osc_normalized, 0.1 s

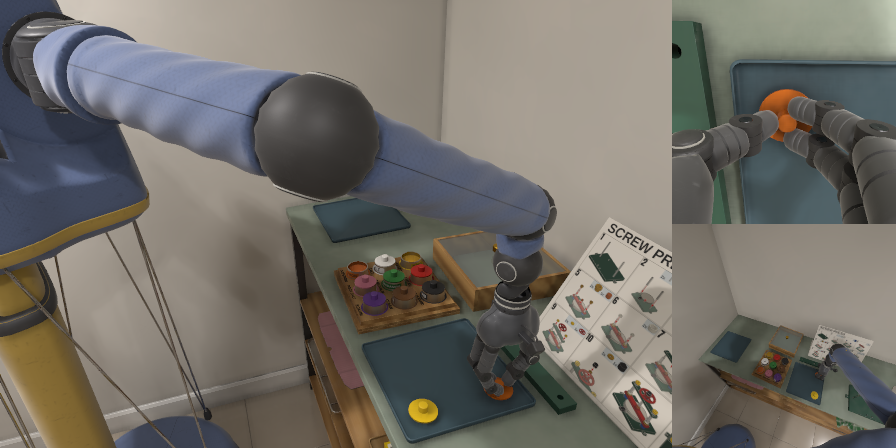R 532 -816 36, 0 0 -100, -90 43 0, 6, tips 0 -16 176, 15 13 178, -15 11 178. Camera -100 -1161 749, 53 70 -47, 77 -63 -6

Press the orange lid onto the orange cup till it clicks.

[0.003, 0.012, 0.058, 0.000, 0.000, 0.000, 1.00, 0.000, 0.000, 0.000, 0.000, 0.000, 0.000, 0.000, 0.000, 0.000]
